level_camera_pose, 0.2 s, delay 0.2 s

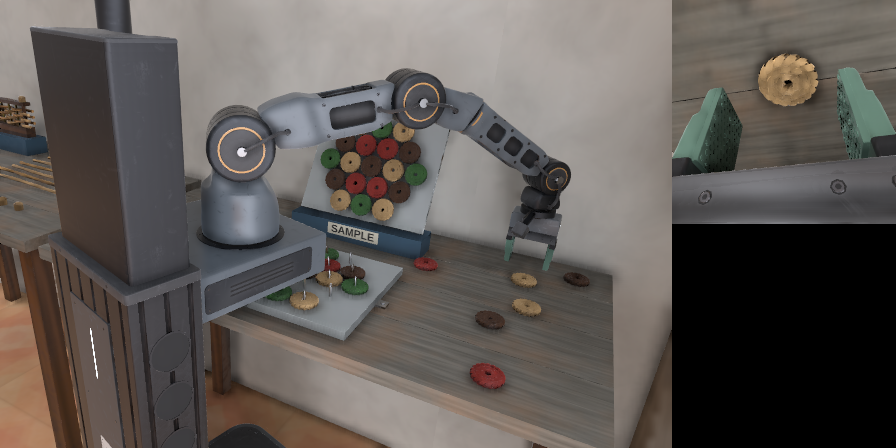R 442 452 991, 0 100 0, -89 0 46, 68. Base. Camera 524, 2 37 93, 100 -6 0
R611613498500600500411500546068 B500500500

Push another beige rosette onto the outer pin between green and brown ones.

R613624502500600500411500546068
